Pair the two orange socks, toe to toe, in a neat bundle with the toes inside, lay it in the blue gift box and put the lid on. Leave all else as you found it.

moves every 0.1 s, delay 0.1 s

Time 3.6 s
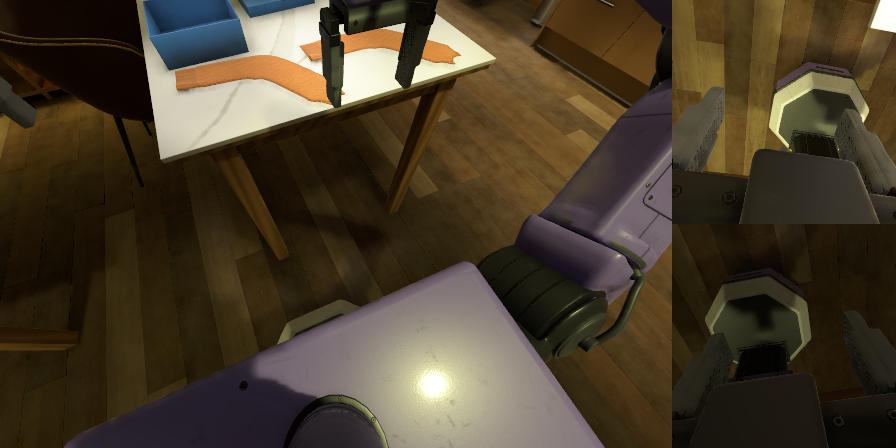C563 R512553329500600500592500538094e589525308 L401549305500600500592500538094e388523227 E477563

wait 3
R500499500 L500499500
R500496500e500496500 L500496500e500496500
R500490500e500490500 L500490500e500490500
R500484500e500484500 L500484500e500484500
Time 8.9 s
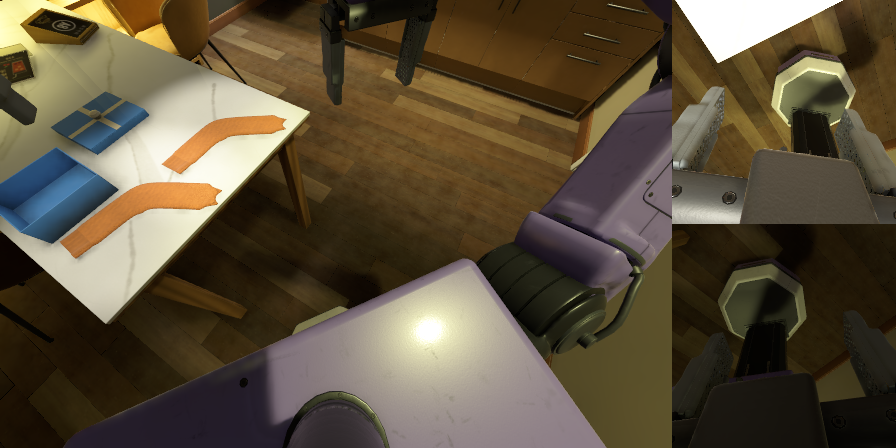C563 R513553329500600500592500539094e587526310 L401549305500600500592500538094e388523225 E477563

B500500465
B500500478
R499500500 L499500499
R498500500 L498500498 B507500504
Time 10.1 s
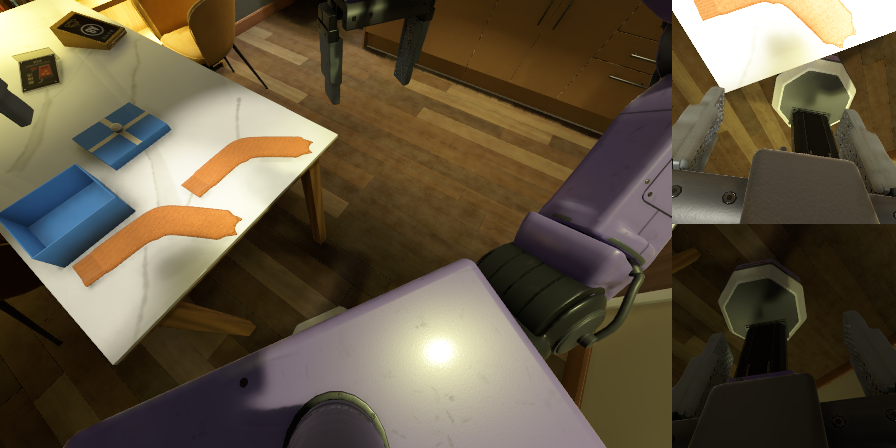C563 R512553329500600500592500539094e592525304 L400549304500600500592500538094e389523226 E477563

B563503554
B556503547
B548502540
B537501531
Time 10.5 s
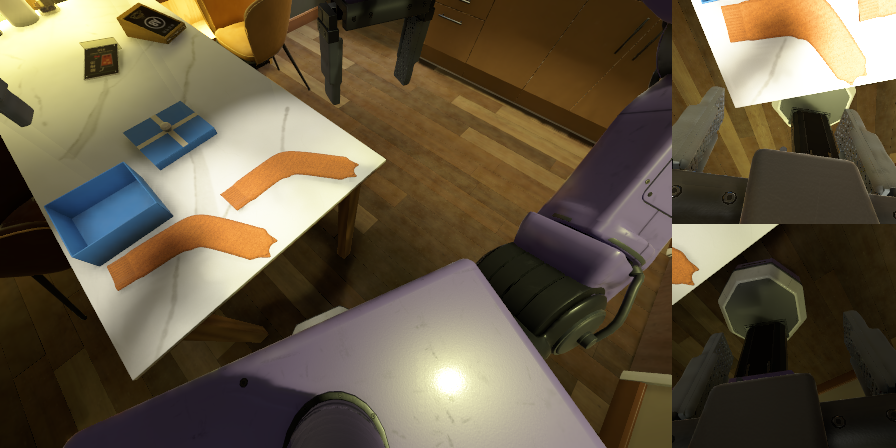C563 R512553329500600500592500538094e589525308 L401549304500600500592500538094e388523226 E477563

B524501519
L503498498 B511501510
R503499496
hold
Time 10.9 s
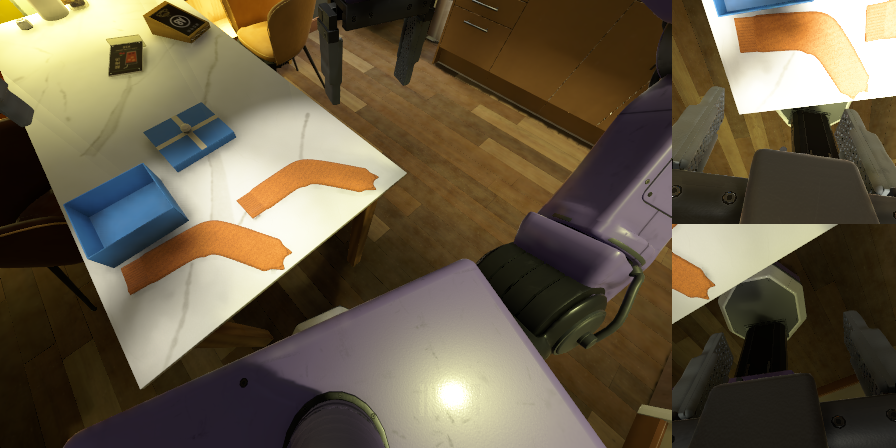C563 R512553329500600500592500539094e589525308 L401549304500600500592500538094e389523227 E477563

hold
hold
hold
hold
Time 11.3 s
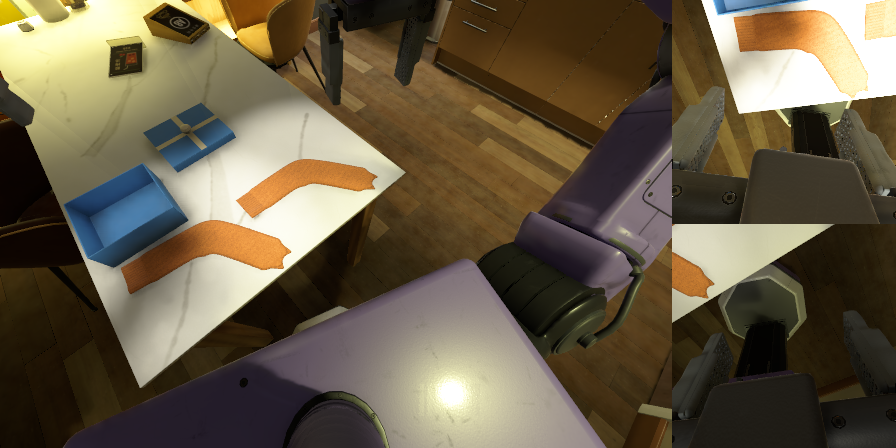C563 R512553329500600500592500538094e589525308 L401549304500600500592500538094e388523227 E477563

hold
hold
hold
hold
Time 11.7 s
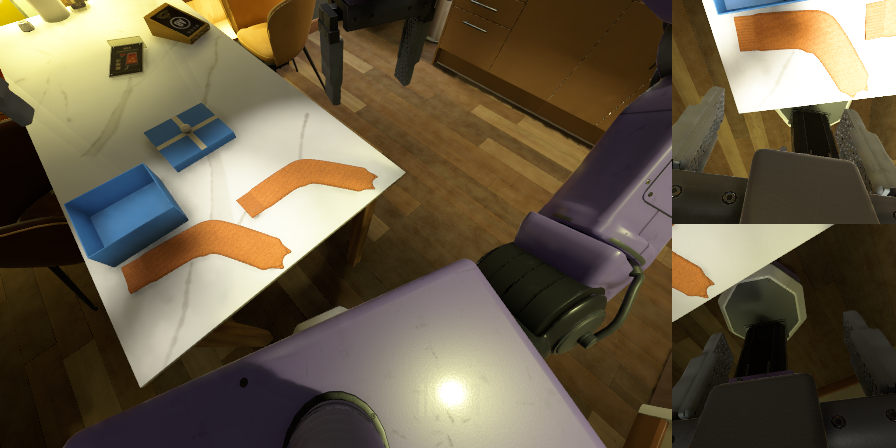C563 R512553329500600500592500539094e589525308 L401549304500600500592500538094e388523227 E477563

R494509495500503500500 L497510497500499500500 B500500500
R486519490500506501500 L495521494501498499500
R476534483500511501500 L490537489501497499500
R467544478500514502500e488504512 L486547487501496498500e476531481
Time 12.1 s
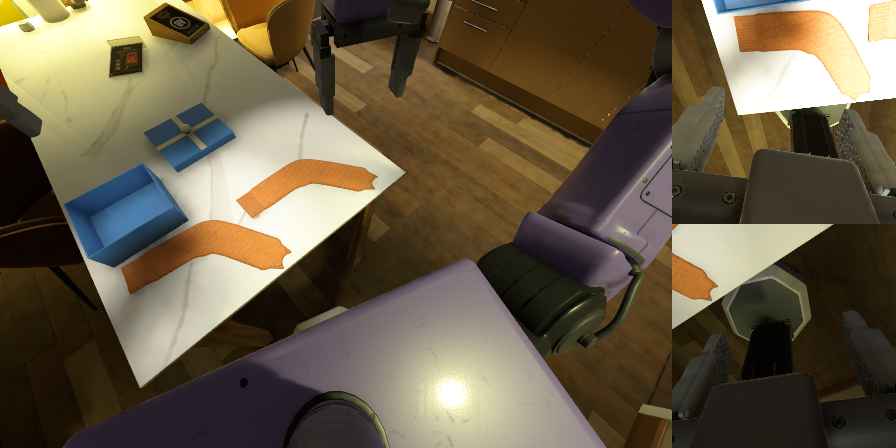C563 R509558327499600500594501534094e588526309 L399553303500600501592499540094e386525225 E477563

R463551475500516502500e483503514 L484554485501495498500e474536479
R462553474500516503500e478502514 L484556484501494498500e476539478
R462553474500516503500e473499512 L484557484501494498500
R462554473500517503500e468498512 L485557483501495498500
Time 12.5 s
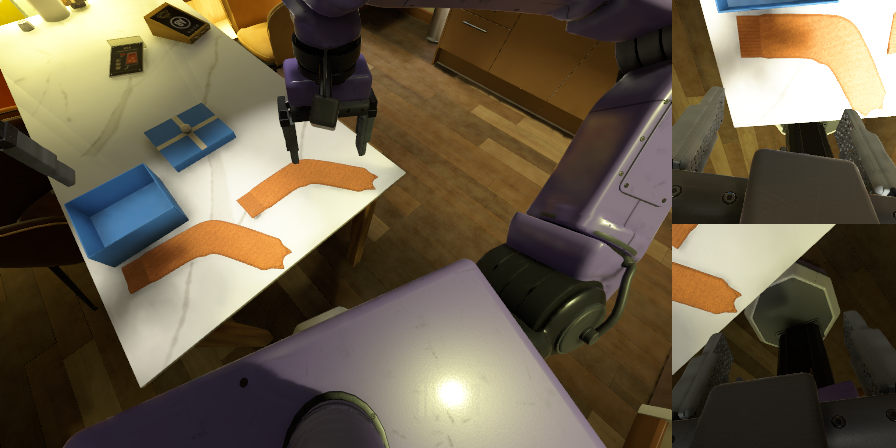C563 R494579317497600501599503512094e580526314 L393576297503600502588496547094e376541216 E477563

R462554473500517504500e463498511 L484557483501495498500
R461554473500517504500e458498511 L484557484501495498500
R462554473500517504500e453499509 L484557484501494498500
R462553473500517503500e448500506 L485557484501494498500
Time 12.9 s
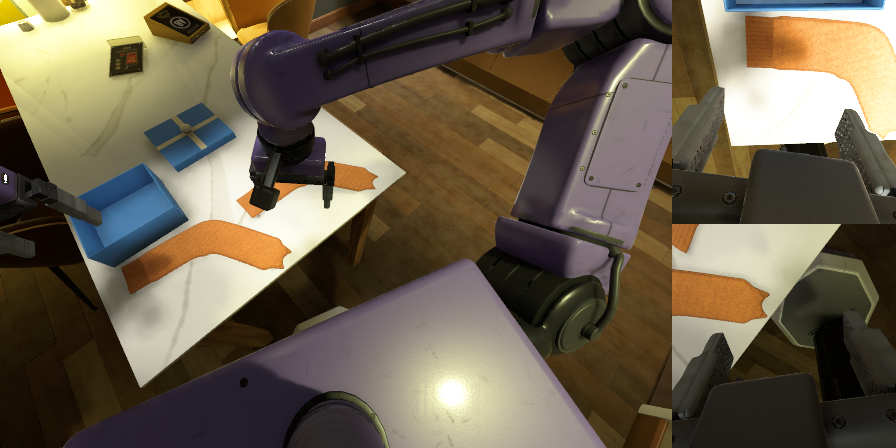C563 R482596309495600502600505493094e569525318 L388594292505600504585494552094e372552209 E477563

R464552474499516503500e447502503 L486556484501495498500
R465549476499515504500e448503500 L487552485501495498500
R472539481500512504500e457504498 L489541488
R481528487500509503500 L492528492501497499500
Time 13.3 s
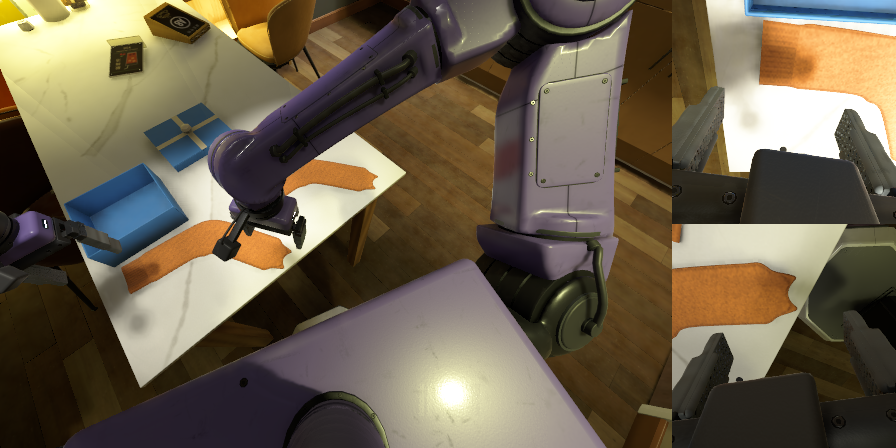C563 R468616299492600503596509472094e545526319 L383617286508600505581491558094e371566199 E477563

R490514493 L496514496
hold
hold
R500500500
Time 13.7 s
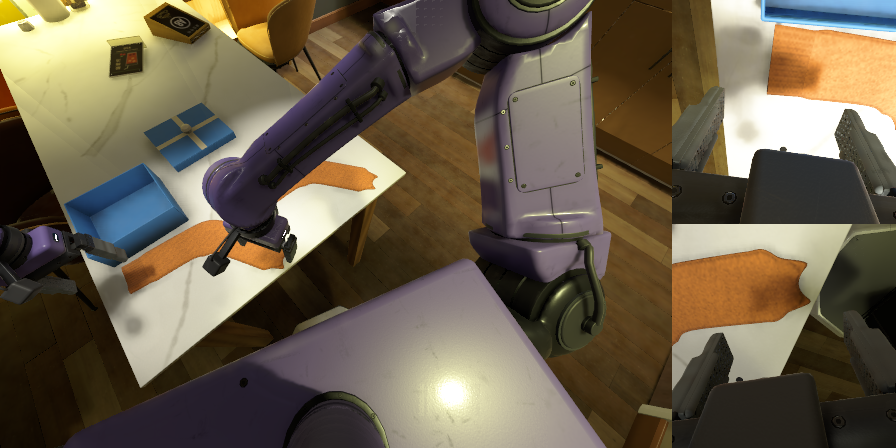C563 R465620297491600503594510468094e541526318 L381620285508599506580490559094e372568198 E477563

L500500500
R500502500500500500484 L500502500500500500484
R501510502 L499510502
R502521504500500500462 L498521504500500500460
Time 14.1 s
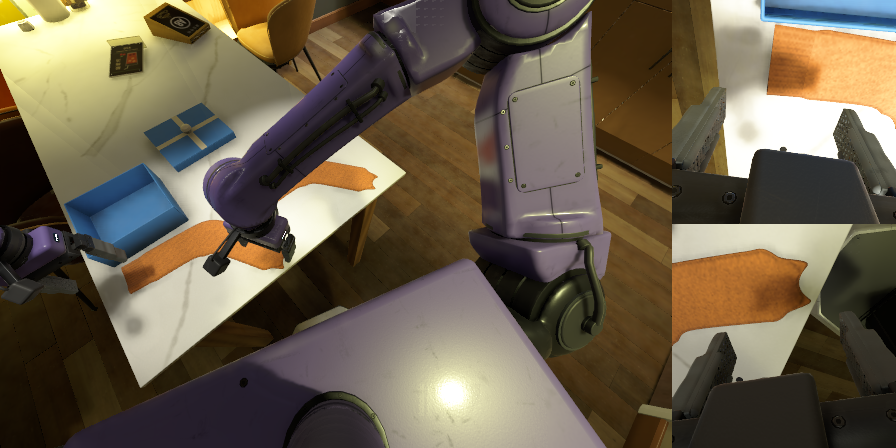C563 R465621297490599503594510468078e541527319 L381621285508599506580490559078e371568198 E477563

R503534507e490514508 L497534506499500500472
R504541508500500500492e488518509 L496541507500500500490
R504540507e488518508 L496540506
R503532505e489514505 L498533504
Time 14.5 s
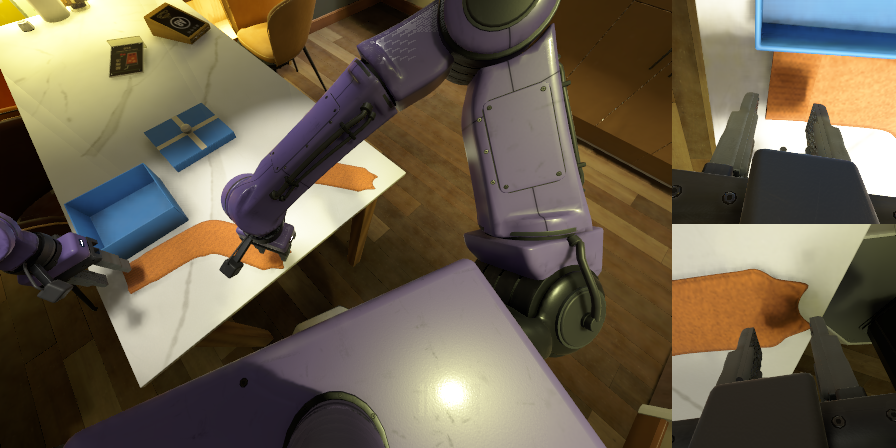C563 R466635300491600503594510468042e537532321 L380634287508600505580490559042e371567201 E477563

R501524502e490511504 L499524501
R500517500e491508502 L500517500
R500511500e495505501 L500510500
Re498502500 L500504500
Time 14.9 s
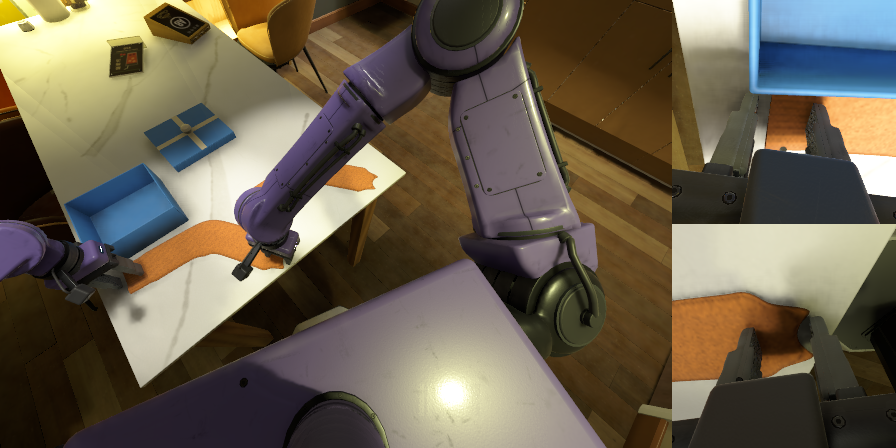C563 R466641300491600503594510468042e533535322 L380642288508600506580490559042e370567203 E477563

L500503500500500500500
hold
hold
R498503500500500500490 L502502501500500499486
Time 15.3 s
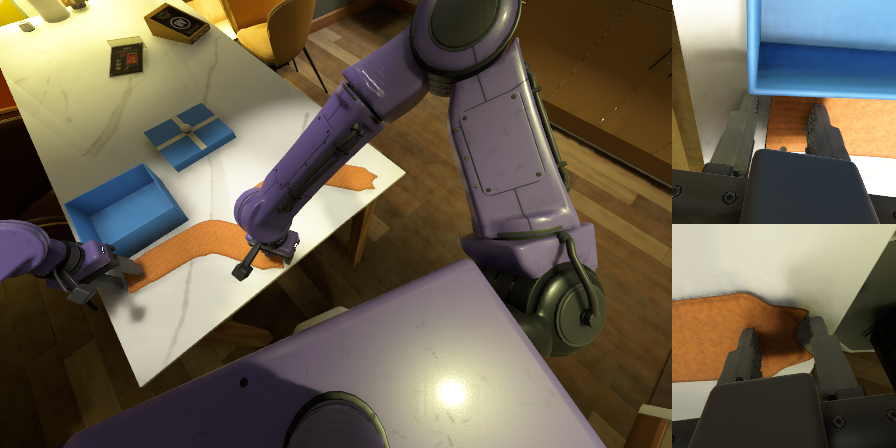C563 R466641300491600503594510468042e533535323 L379641288507600506580491559042e370567203 E477563

R496502501500500500490 L503502502500500499471
R493502502500500501490 L504501504
R493502503500500501490 L503501504500500500494
R495501502500500501490 L503501503500500500494
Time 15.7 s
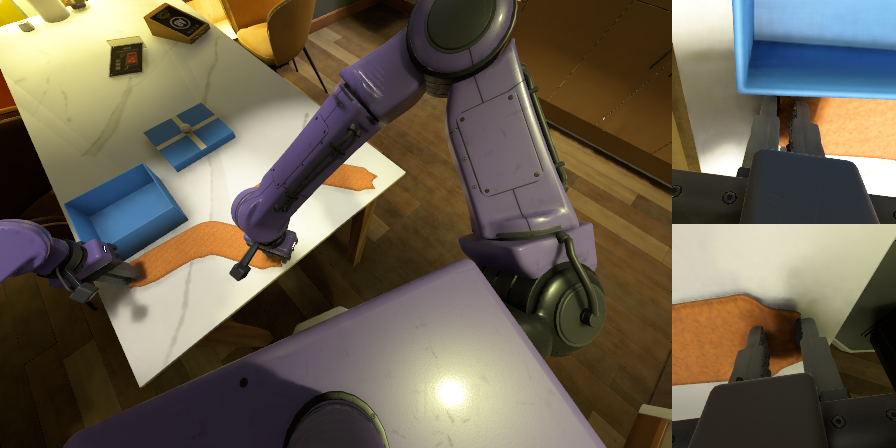C563 R465642301491600503594509468023e532536322 L381642289508600506580490559004e370567204 E477563

R496501502500500501490 L503501502500500500495
R496501501500500501491 L502501502
R497500501500500500493 L502500502
R499490500500500499495 L501491501499500501500
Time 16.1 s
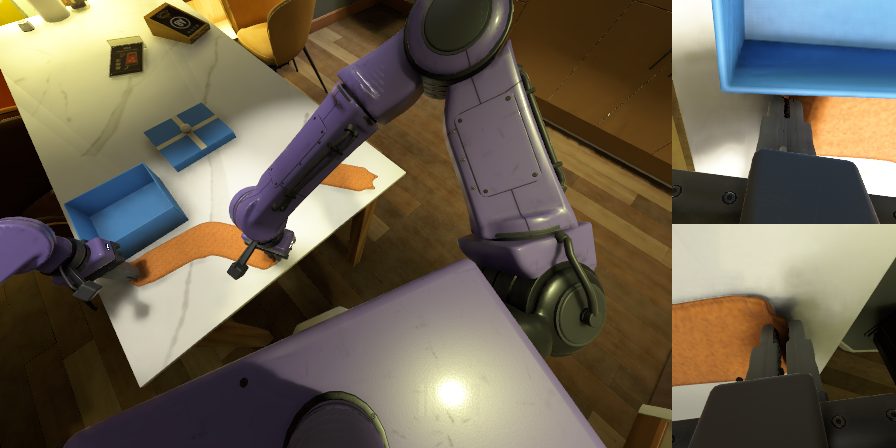C563 R464642301491599503594510468004e532536322 L382642289508600506580490559002e370566205 E477563

R500479500499500498500e508492499 L501479501499500502500
R500464500499500497500e513487497 L500463500498500503500
R501454500499500496500e515484495 L500454499497500503500
R501449500499500495500e515482493 L500449499496500504500
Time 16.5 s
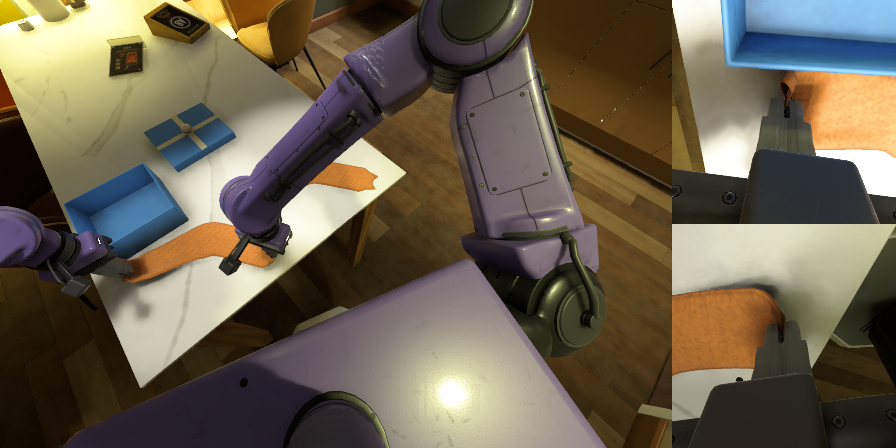C563 R464631301494600502594506468003e536532321 L382631289505600504581494559002e370564204 E477563

R501451500498500495500e513483492 L499451500496500504500
R501460500498500496500e509487493 L499459500497500503500
R501470500499500497500e506490494 L499469500498500502500
R500483499499500498500 L500483500
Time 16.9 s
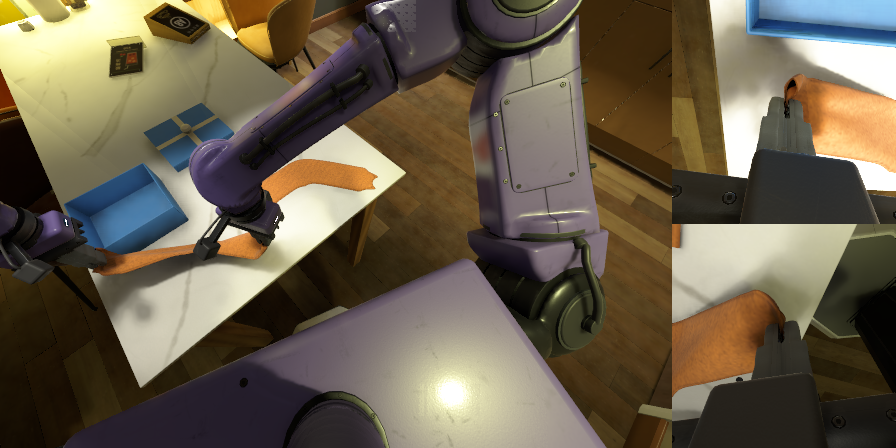C563 R464615301499600500595502468003e540527318 L382615289501600501581499559002e371560205 E477563

R500493499 L500493500499500501500
L500499500
R500500501500500499500
hold
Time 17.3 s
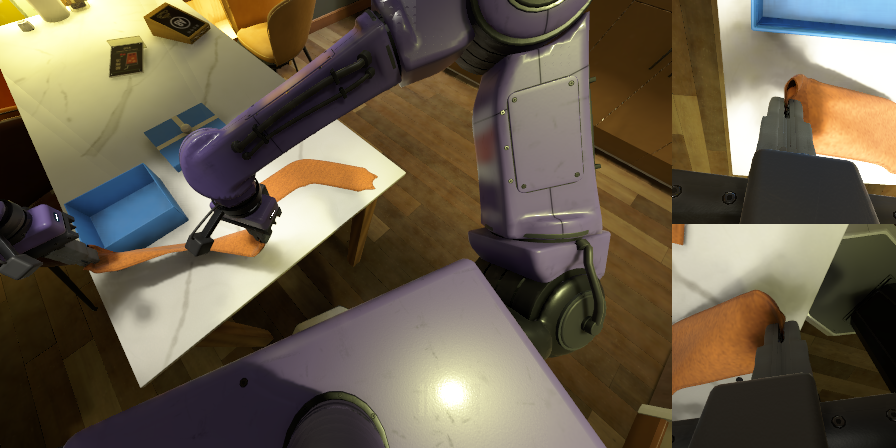C563 R464613301500600500595500468003e540526318 L382613289500600500581500559002e371559206 E477563

R500500500
hold
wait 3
R509500510 L508500509500499500500
R518500522500499500500 L518500520
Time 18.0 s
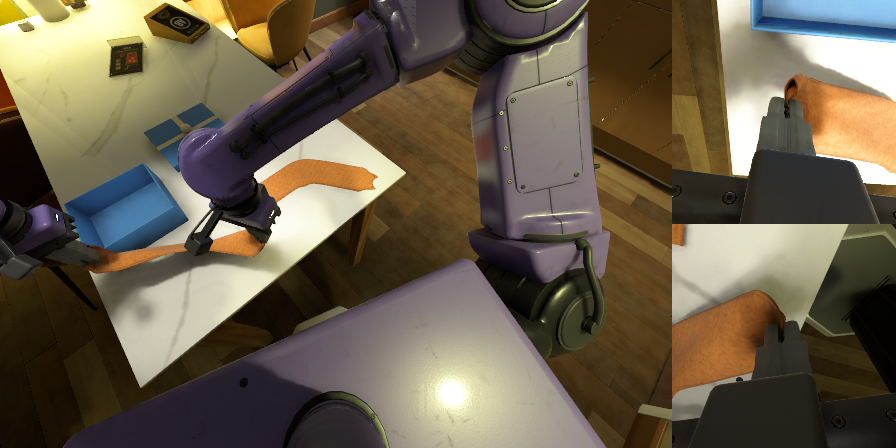C563 R464613301500600500595500468003e541526318 L382613289500600500581500559002e371559207 E477563

R529500537e536507512 L530500533500498501500
R536501547500498500500e543511514 L537499541500498501500
R540501552500498500500e547514513 L541499546501498500500
R540500553500498500500e547513509 L542499547501498499500
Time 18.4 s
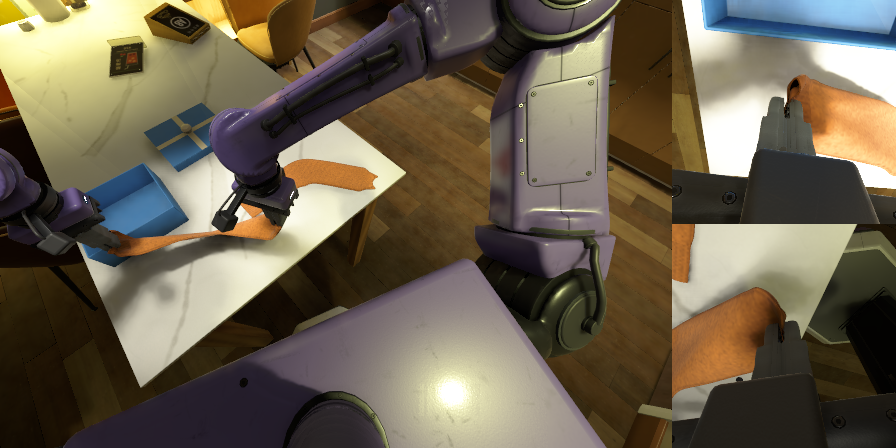C563 R473613312500600500595500469003e551528322 L391613299499600499580501560002e372551218 E477563

R540500552500498499500e545515506 L542500546501498499500
R540500552501498499500e542515503 L542500546501497500500
R541501552501498499500e539516501 L542500546
R541500553501498500500e536516500 L542500547501498500500
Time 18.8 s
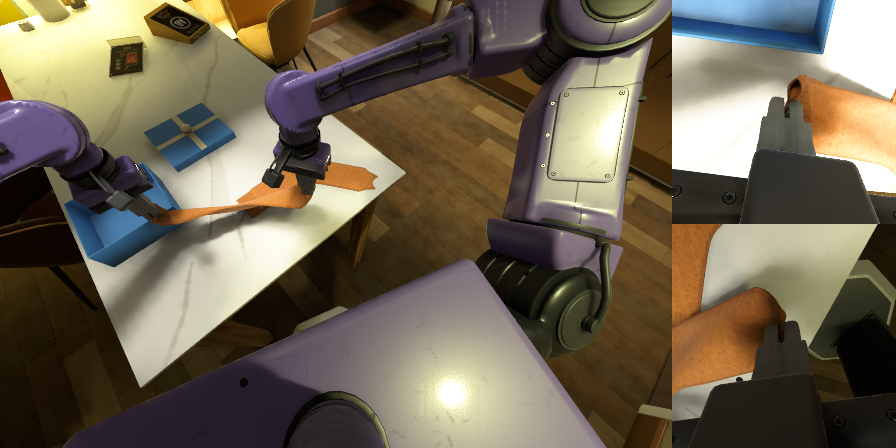C563 R488613331500600500596500471003e568534324 L406613316500600499578501562002e379543238 E477563

R540500552500498499500e532516499 L542499547501498500500
R540500552500497499500e527516499 L542500547501497500500
R540500552e523515498 L542500547
R540501552501498500500e519515499 L541501546501498499500
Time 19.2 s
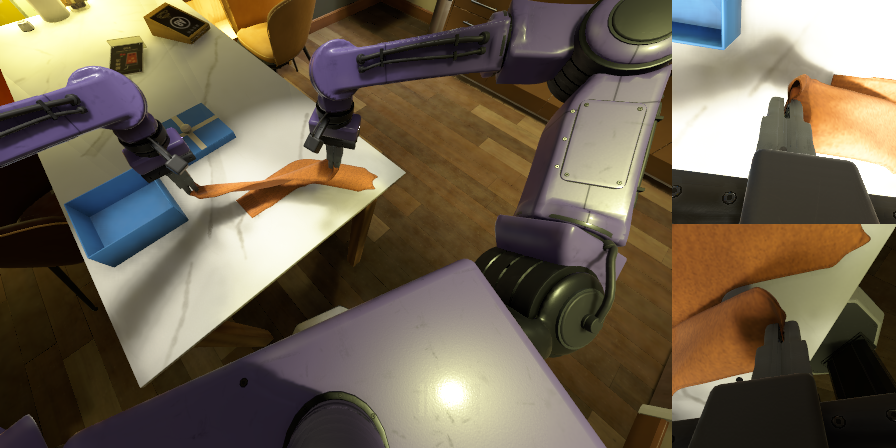C563 R504613353500600500597500475003e582541324 L423613335499600499576501565002e394541261 E477563

R538506549501498500500e516516500 L540505543502498499500
R535514543501498501500 L536513537502497499500
R524527525501499502500 L526527522503498498500
R513538507502500504500 L514539506504499497500e499520508
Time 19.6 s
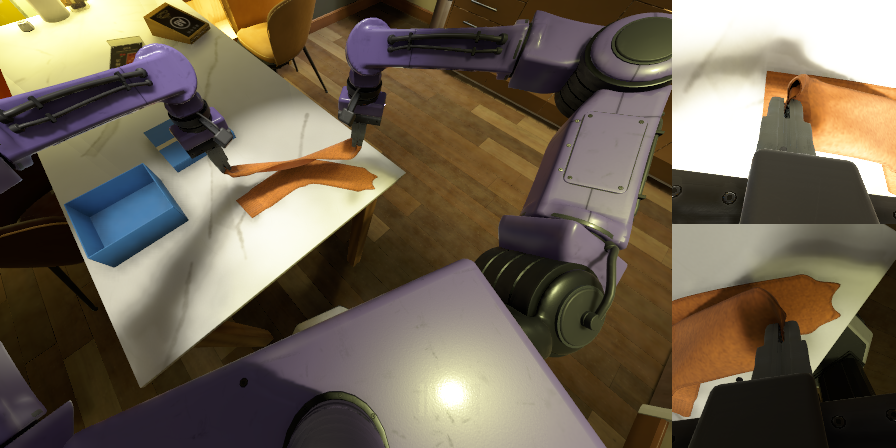C563 R518617370499600500597501477003e588548324 L437617349500600500574500567002e406546274 E477563

R506541490502500505500 L506542491505500496500
R504537481502500505500 L503537482505500495500
R505529477502500505500 L505530477505500495500
R507525475501500506500e523516489 L506525475504499495500
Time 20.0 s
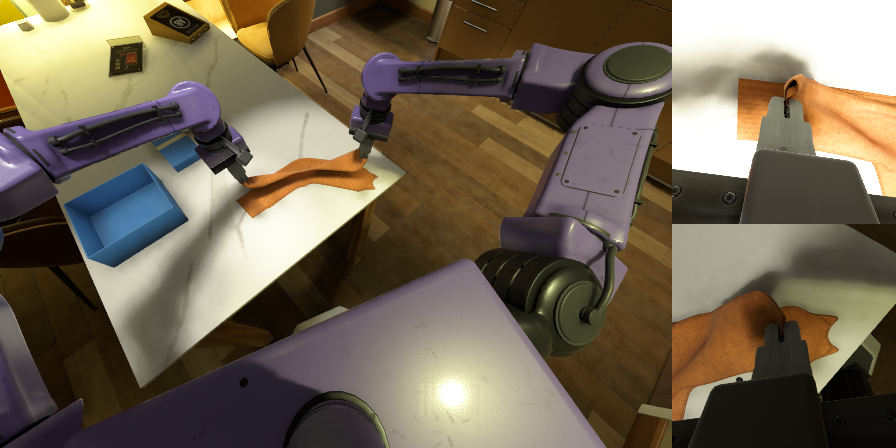C563 R521630368493600502597507477003e593552323 L440629347504600504574494567002e402550273 E477563

R506518477501500506500e523517488 L506519476503500496500
R505513479501500505500 L505513479503500496500
R502507487 L503507487
L501503494
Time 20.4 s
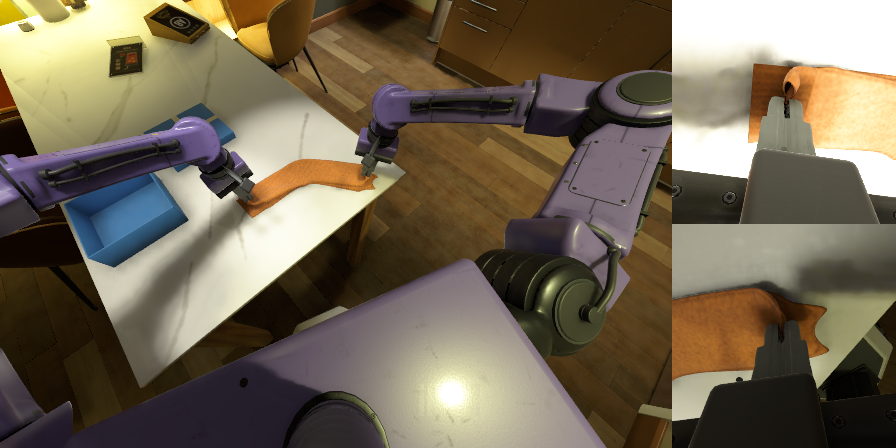C563 R523638359486599504596514477003e601559318 L442638338510599510574486566002e394551267 E477563

R500501499
hold
hold
hold
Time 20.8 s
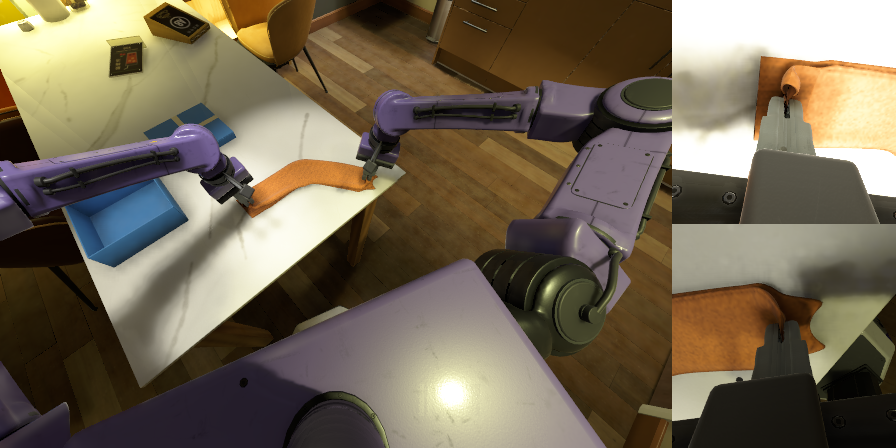C563 R523638358486599504596515477003e602559318 L442638337511599510574485566002e394551267 E477563

R500498500500500500519 L500498500500500500520
R501496500500499500531 L499496499500500500531
R506488499 L496488497e495497494
R510478497500499499536 L491479492499500501518e492492489
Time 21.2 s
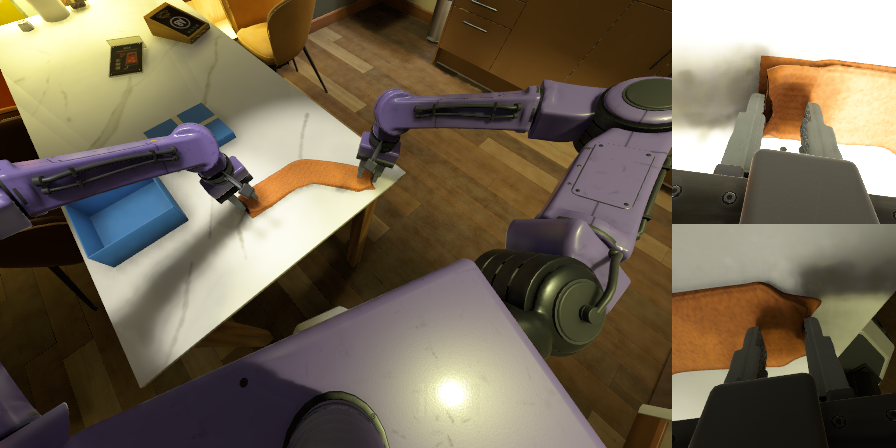C563 R524637358486599503596515478034e602559317 L442637337511599510574485566033e394550266 E477563

R507465494 L484470485498500502500e488486481
R501458492499500498530 L477465476497500502517
R492462492 L468465467498500502500
R487472493 L460466459497500502515e474484452
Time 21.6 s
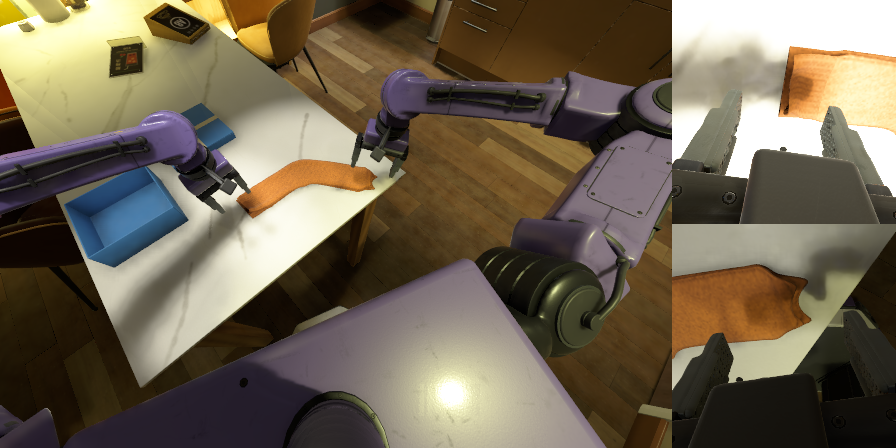C563 R525623356487599503597513478094e605556314 L434625330509599508574488566067e388544257 E477563

R489485495500500500500 L455469453497500502500e473490445
L454470452497500503509e475495442
R499499500 L454473451497500503500e478501441
L454475450496500503503e480506440
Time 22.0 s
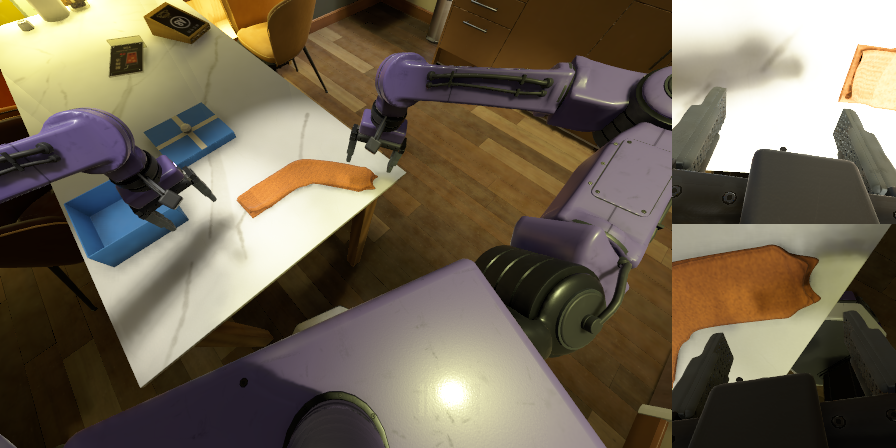C563 R522619354487599503597513478094e604553315 L418613313506600506574492567091e378542236 E477563

L452480449496500503500e483514440
L451484448496500503500e486521440
L452488449496500503500e489530443
L455490452e493534448
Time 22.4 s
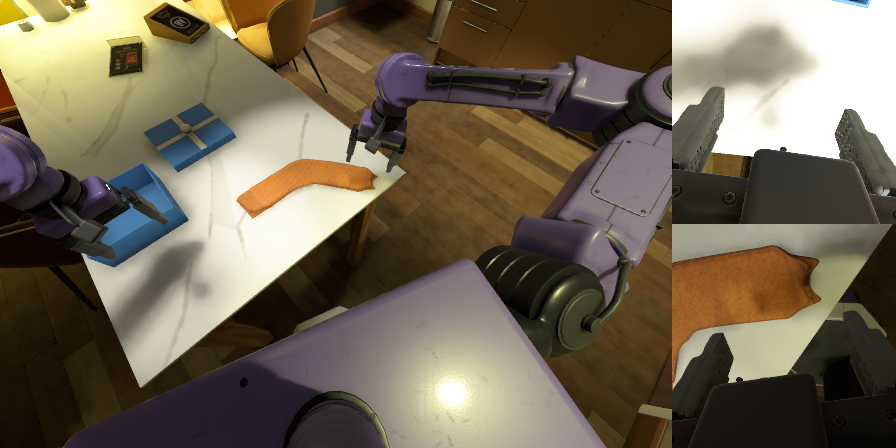C563 R522620355487599503597513478094e603553315 L400607294503600503574496567094e373549213 E477563

L464494462497500502500e497530462
L474496473497500502500e499523475
L486498485
L494499494
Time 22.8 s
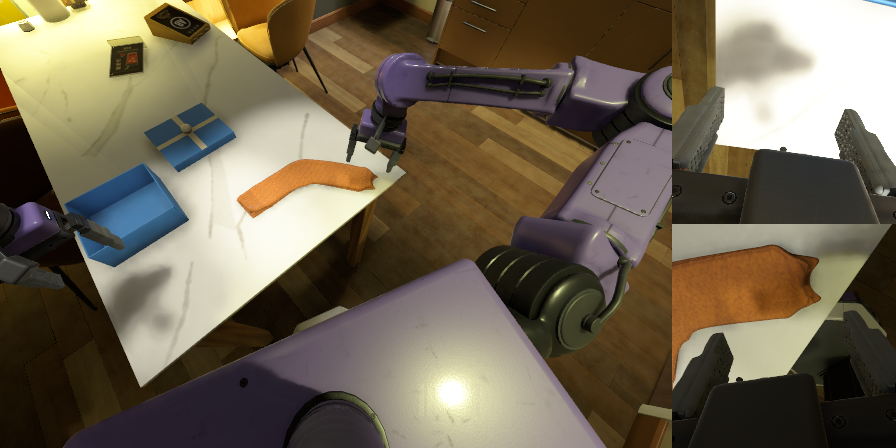C563 R522620355487599503597513478094e604553315 L390605284501600501574498567094e372558202 E477563

hold
hold
hold
R500510502500500500491
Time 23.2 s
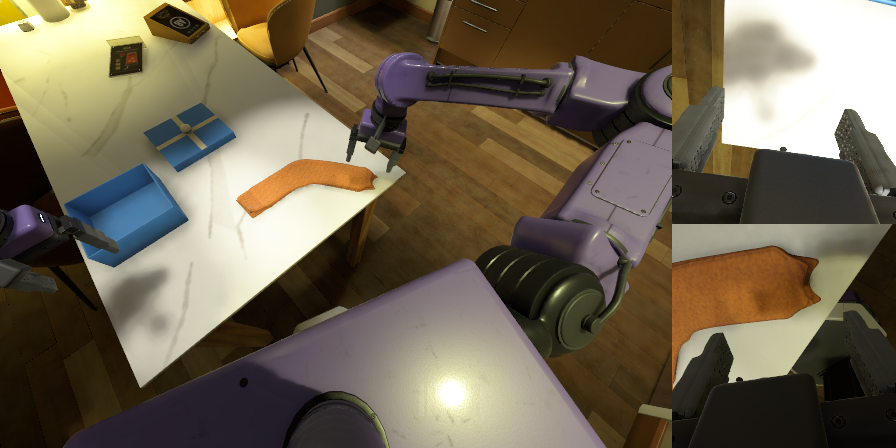C563 R522620355487599503597513478094e603553315 L389605283500600500574500567094e372559201 E477563

R500521504500500500474
R501535507
R501541508500499500496e493511509 L500500500
R501539507e493512509
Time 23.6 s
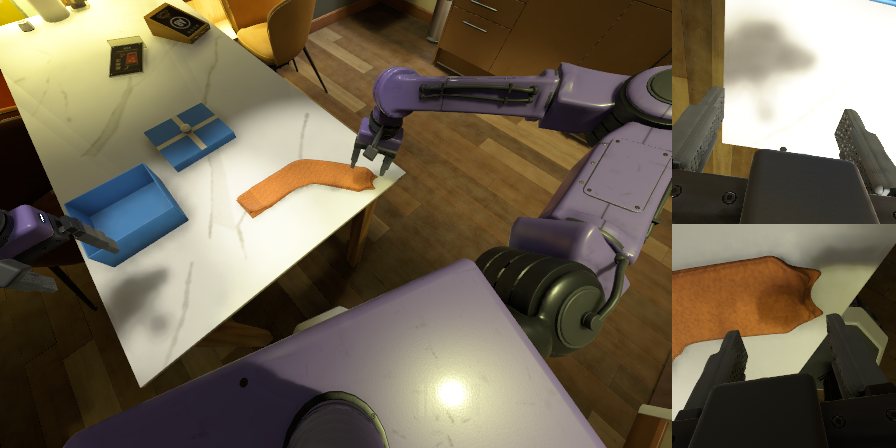C563 R522630357487599503597513478064e601555317 L389605283500600500574500567094e372559201 E477563

R500532505e493511508
R500524502500500500500
R500518501
R500510500
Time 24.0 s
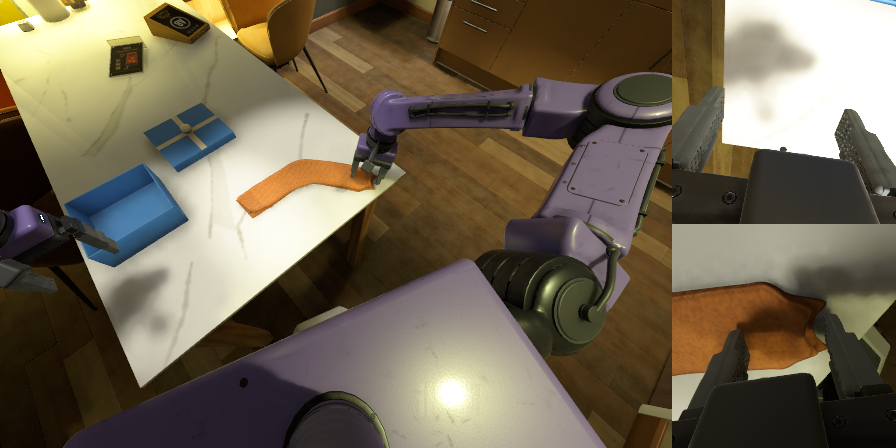C563 R522640358488599502597513479064e599558320 L389605283500600500574500567094e372559201 E477563

hold
hold
hold
R497503500500500500478
R495503501500500501460
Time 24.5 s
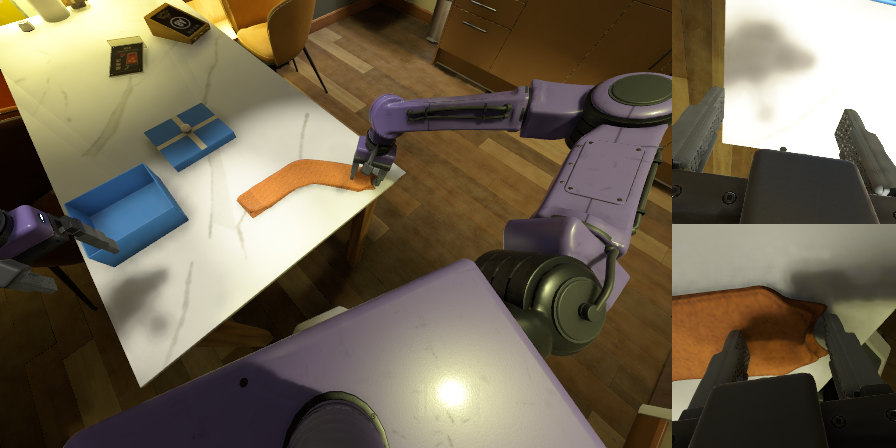C563 R522641358488599503597512479062e599558320 L389605283500600500574500567094e372559202 E477563

R493503501500500501460
R493501502500500501490
R494500501500500500490
R495501501500500500490
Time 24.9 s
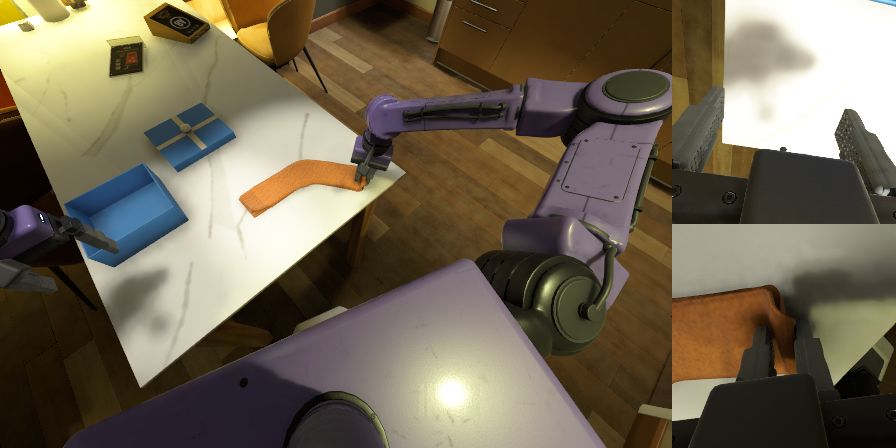C563 R520641359487599503597513479012e597558321 L389605283500600500574500567094e372559201 E477563

R496501501500500500494
R496500501500500500495
R491492502499500498500
R485483503499499496500
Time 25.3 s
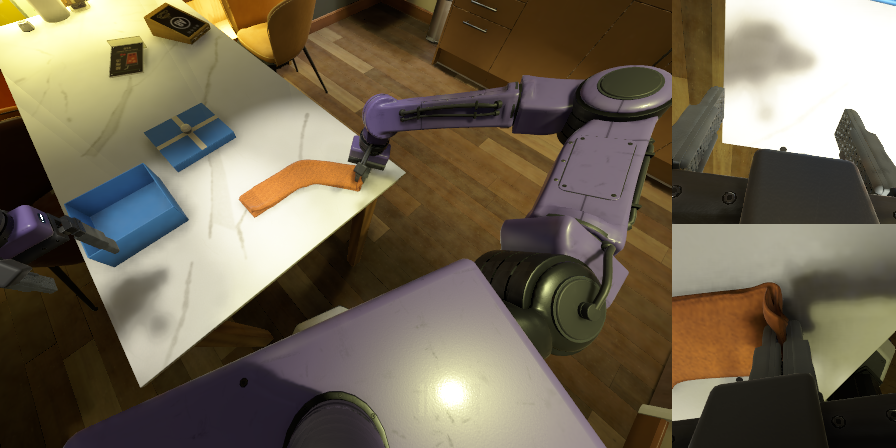C563 R518641359488599502597512479006e595557323 L389605283500600500574500567094e371559201 E477563

R478473505499498493500
R474469506499497491490e463479513
R470470507498496487500e450478515
R467475507498495484500e439479515
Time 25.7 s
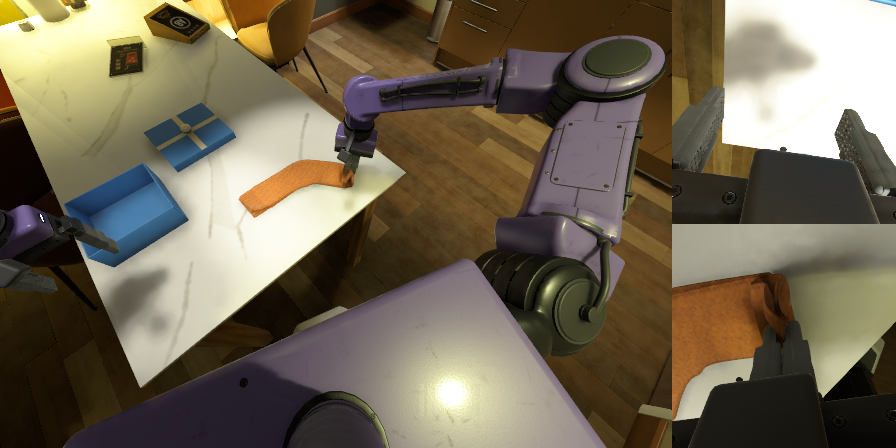C563 R509630361499600501598501482005e582549327 L389605283500600500574500567094e371559201 E477563

R465483506498495481500e430483513
R465491505499495480500
R466500504499494480500
R468506503499494481500
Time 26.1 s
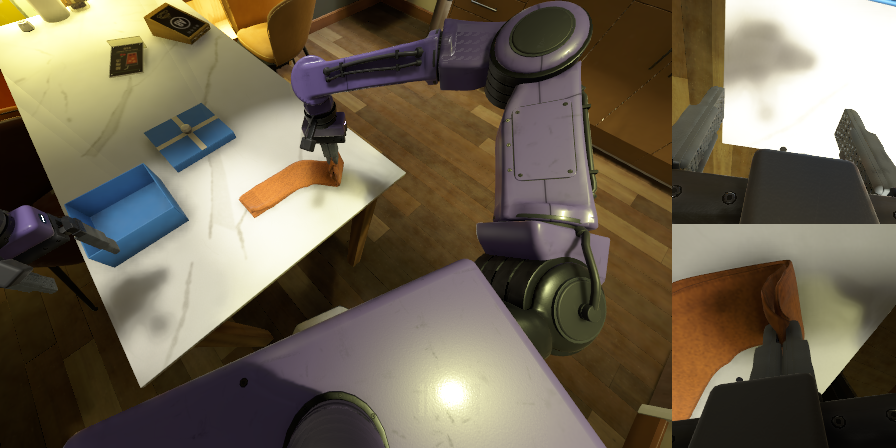C563 R498626363520598499597480487005e563545331 L389605283500600500574500567094e372559201 E477563

R470512501498494481500
R473515501498495481500
R477518500499496483500
R481520501499496486500
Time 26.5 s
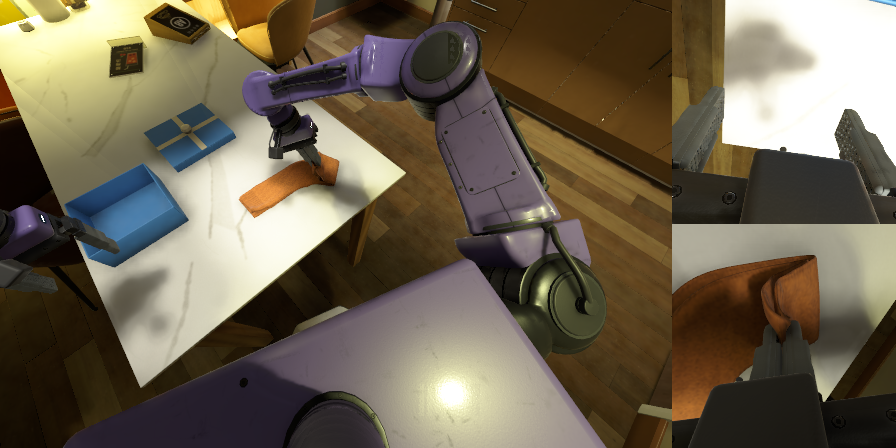C563 R486631364546589498589454495005e531552329 L389605283500600500574500567094e372559201 E477563

R486519500500497489500
R490517500499498491500
R495511500500499494500
Re494513499
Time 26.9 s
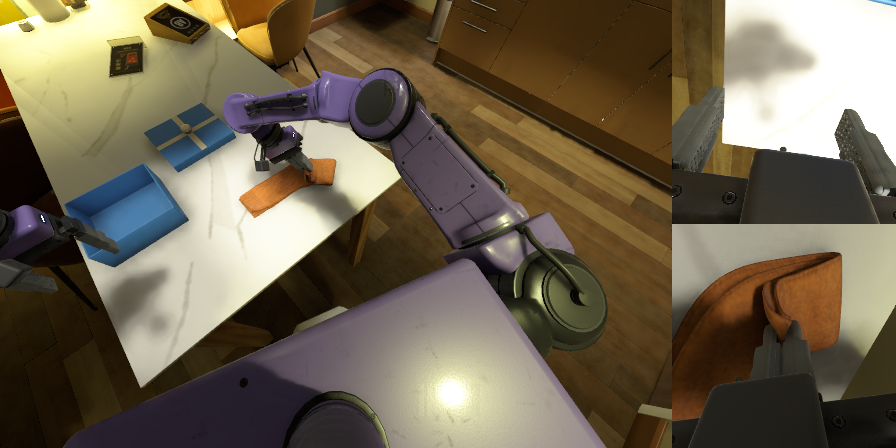C563 R482637364556583498583444498005e520560326 L389605283500600500574500567094e372559201 E477563

R500501501
hold
hold
hold
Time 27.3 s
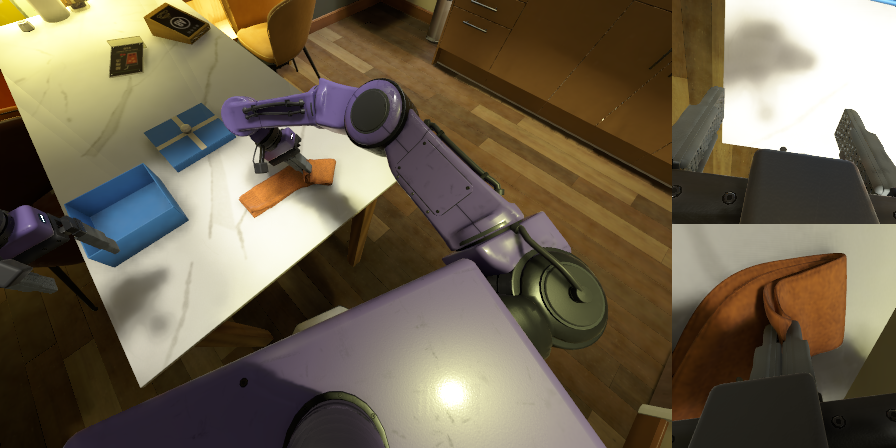C563 R481638364557582498582443498005e518563325 L389605283500600500574500567094e371559201 E477563

R499498500500500500515
R498496500500500501526
R495489500500500503500
R490481499500499506522
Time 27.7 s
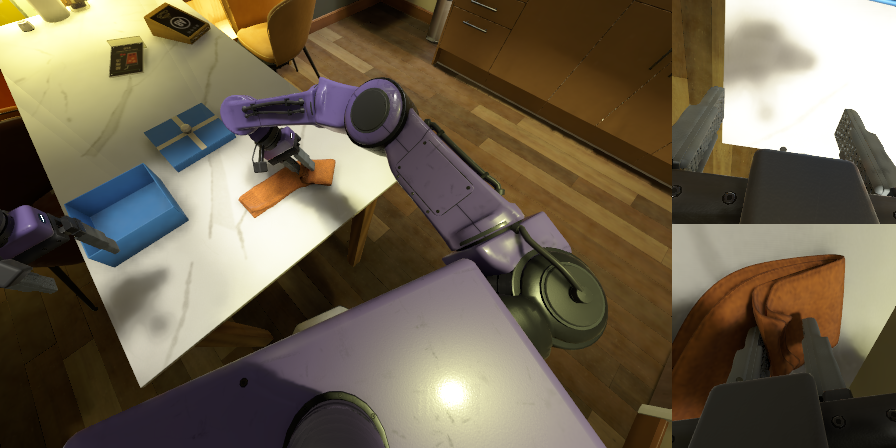C563 R481636364555583498583445498031e519562325 L389605283500600500574500567094e372559201 E477563

R483472496499496510500
R476467490498492513526
R468467478496484515500
R461470467494477515514e511478499
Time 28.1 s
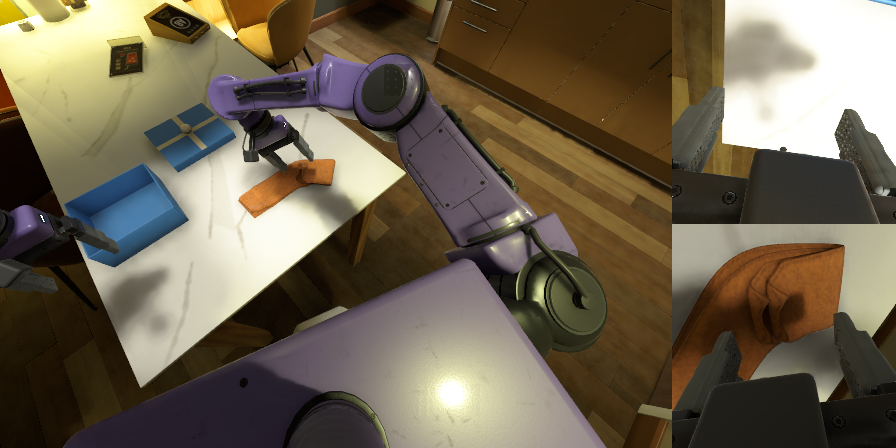C563 R472625361543590501590457507079e522553325 L389605283500600500574500567094e372559201 E477563

R456476459493471515500
R454483457493469515500
R455493458495469515500e500498500
R457500460496471514500e498505501
